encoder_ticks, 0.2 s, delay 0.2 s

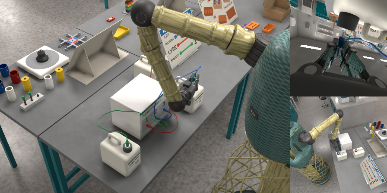R joints 109 27 -2 132 -74 -86 26, 228 -508 219, -68 -73 -5, 73 -68 0, 13. Torso joints 814. Base. Camera 849 807 1396, -19 -72 -67, -97 26 0
3290,2361,2021,3555,1209,1067,2344,13,814,0,0,2048

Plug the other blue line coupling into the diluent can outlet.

3273,2361,2027,3543,1207,1072,2346,7,813,0,0,2048
